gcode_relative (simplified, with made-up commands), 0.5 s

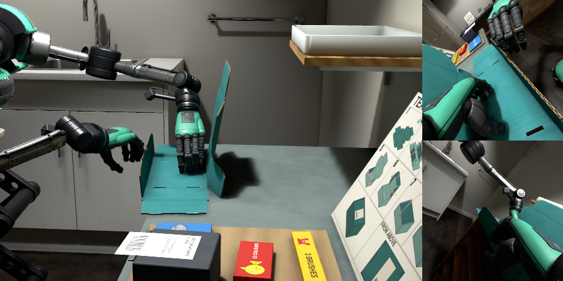R 422 -49 845, 23 43 -87, 41 77 49, 23, tips 15 29 123, 21 66 125, 4 68 125, -13 70 122, -26 70 109. L 566 40 817, 2 0 -100, -5 100 0, 70, tips 15 -4 124, 21 -91 125, 4 -88 125, -13 -90 121, -27 -91 109. Base. Camera 620 -1309 1245, 1 97 -26, 100 -1 1

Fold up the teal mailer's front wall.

T1 G91 G1 X39.8 Y8.3 Z-1.8 A-13.1 B7.3 C-7.6 S30.0
T1 M100 (thumb) -2.0 -13.3 2.7
T1 M100 (index) 0.0 7.9 1.8
T1 M100 (middle) 0.0 4.3 1.8
T1 M100 (little) -1.5 2.5 -0.5
T2 G91 G1 X0.0 Y0.0 Z0.0 A0.0 B0.0 C0.0 S74.3
T2 M100 (middle) 0.0 -1.0 0.1
